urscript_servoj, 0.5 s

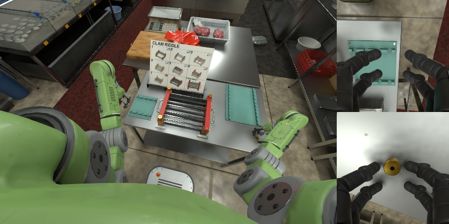R joints 37 22 19 51 143 113 76, 485 -506 8, 0 0 -100, 87 49 0, 36, tips 18 -26 147, 18 26 147, -18 26 147, -18 -26 146. L joints 27 -18 78 53 119 149 1, 443 384 167, 0 0 -100, 1 100 0, 34, tips 18 25 147, 18 -25 146, -18 -25 147, -18 25 147. Torso joints 765. Base. Head 13 60. Camera 99 14 787, 49 11 -87, 23 -97 0
servoj([0.6522, 0.3880, 0.3350, 0.8846, 2.4968, 1.9691, 1.3295]) # right
rq_move(182) # right
set_thumb([0.018, -0.026, 0.147]) # right
set_index([0.018, 0.026, 0.147]) # right
set_middle([-0.018, 0.026, 0.147]) # right
set_ring([-0.018, -0.026, 0.146]) # right
servoj([0.4789, -0.3131, 1.3644, 0.9288, 2.0712, 2.6085, 0.0090]) # left
rq_move(185) # left
set_thumb([0.018, 0.025, 0.147]) # left
set_index([0.018, -0.025, 0.146]) # left
set_middle([-0.018, -0.025, 0.147]) # left
set_ring([-0.018, 0.025, 0.147]) # left
set_torso([0.765])
set_base([0.000, 0.000, 0.0000])
set_head([0.2285, 1.0452])

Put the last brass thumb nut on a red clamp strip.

servoj([0.6532, 0.3847, 0.3336, 0.8885, 2.5003, 1.9625, 1.3320]) # right
rq_move(211) # right
set_thumb([0.018, -0.020, 0.147]) # right
set_index([0.018, 0.020, 0.147]) # right
set_middle([-0.018, 0.020, 0.147]) # right
set_ring([-0.018, -0.021, 0.146]) # right
set_index([0.018, -0.026, 0.146]) # left
set_ring([-0.018, 0.026, 0.147]) # left
set_base([0.000, 0.000, -0.0003])
set_head([0.2261, 1.0423])
